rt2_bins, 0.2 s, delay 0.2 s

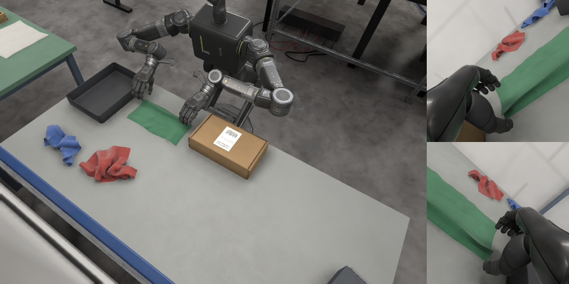R 494 -144 887, 38 6 -92, 91 15 39, 65, tips 14 5 124, 21 85 125, 4 84 125, -13 85 121, -28 87 109. L 496 117 887, 39 -6 -92, -91 15 -39, 65, tips 15 -5 124, 21 -85 126, 4 -84 125, -13 -85 122, -28 -86 109. Base. Camera 1172 668 1883, -51 -31 -80, -55 83 3

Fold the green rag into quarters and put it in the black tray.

0 129 131 139 123 137 151 95 128 129 128 128 128 128 128 128 128 128 128 128 128 128 128 128 129 144 130 136 121 92 128 128 128 128 128 128 128 128 128 128 128 128 128 128 128 128 128 128
